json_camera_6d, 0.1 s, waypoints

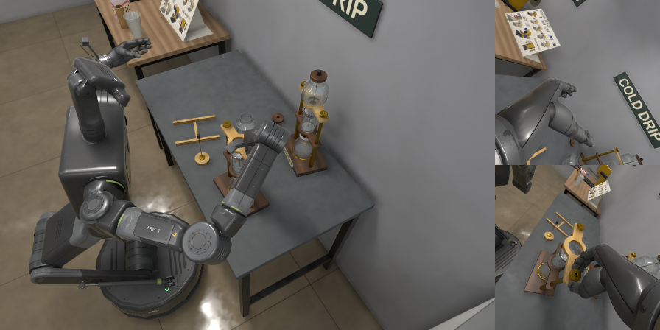R 16 -27 1040, 0 61 79, -29 -76 58, 24, tips 15 27 125, 24 66 126, 6 66 126, -10 40 66, -21 39 59. L -419 -467 1326, 99 -1 -14, -8 75 -66, 96, tips 15 12 123, 21 -106 124, 4 -106 125, -13 -107 122, -28 -104 102. Base. Camera 1138, 0 -61 -79
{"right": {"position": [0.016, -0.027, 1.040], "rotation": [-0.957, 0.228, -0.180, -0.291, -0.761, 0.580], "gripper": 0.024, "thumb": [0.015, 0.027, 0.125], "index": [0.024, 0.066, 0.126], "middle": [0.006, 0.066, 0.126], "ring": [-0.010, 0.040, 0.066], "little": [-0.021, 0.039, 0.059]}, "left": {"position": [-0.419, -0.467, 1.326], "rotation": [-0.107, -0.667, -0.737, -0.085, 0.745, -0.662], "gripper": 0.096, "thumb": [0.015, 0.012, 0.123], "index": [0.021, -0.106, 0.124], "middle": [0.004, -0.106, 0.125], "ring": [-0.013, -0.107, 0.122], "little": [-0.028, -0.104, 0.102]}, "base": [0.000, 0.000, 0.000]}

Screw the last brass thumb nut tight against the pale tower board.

{"right": {"position": [0.016, -0.027, 1.040], "rotation": [-0.963, 0.210, -0.166, -0.268, -0.765, 0.585], "gripper": 0.009, "thumb": [0.016, 0.033, 0.123], "index": [0.024, 0.062, 0.125], "middle": [0.006, 0.065, 0.125], "ring": [-0.010, 0.040, 0.066], "little": [-0.021, 0.039, 0.059]}, "left": {"position": [-0.420, -0.467, 1.326], "rotation": [-0.107, -0.667, -0.738, -0.085, 0.745, -0.661], "gripper": 0.096, "thumb": [0.015, 0.012, 0.123], "index": [0.021, -0.106, 0.124], "middle": [0.004, -0.106, 0.125], "ring": [-0.013, -0.107, 0.122], "little": [-0.028, -0.104, 0.102]}, "base": [0.000, 0.000, 0.000]}
